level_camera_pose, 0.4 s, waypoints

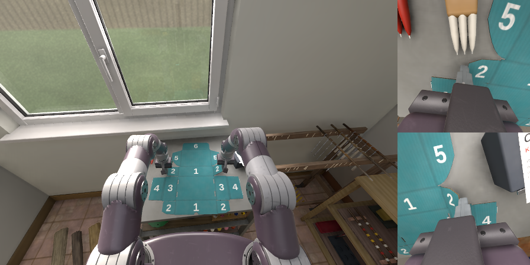R 153 795 519, 1 99 10, 100 -1 2, 0. L -207 837 514, -1 100 0, 100 1 2, 0. Base. Camera 852, 0 69 72, 100 0 0
R538699380501599510600499502000 L448709379499600500600501502000 B500500500

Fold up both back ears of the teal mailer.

R527697380500600500600500502000 L449709379500600500600500502000
